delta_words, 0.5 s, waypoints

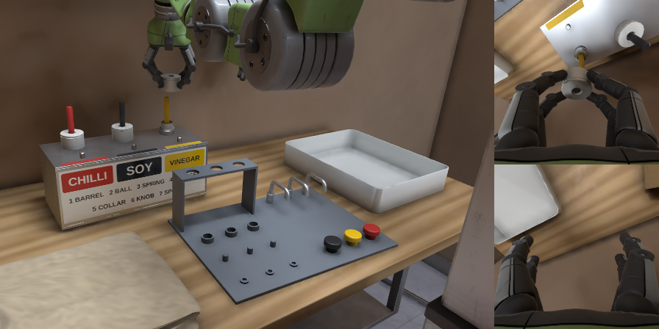R 73 244 1233, 0 100 0, -98 0 -22, 126, tips 18 -74 147, 18 74 147, -18 74 147, -18 -74 147. L -162 222 1004, -3 96 29, -99 1 -12, 27, tips 19 22 145, 18 -21 146, -18 -22 145, -18 22 145. Base. Camera 501, 3 39 92, 100 -6 0

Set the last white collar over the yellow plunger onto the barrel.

R right 1 near 1 L left 11 down 7 away 4 ccw 1 close 15t500481492i500529487m500528488r500472488 B500500500
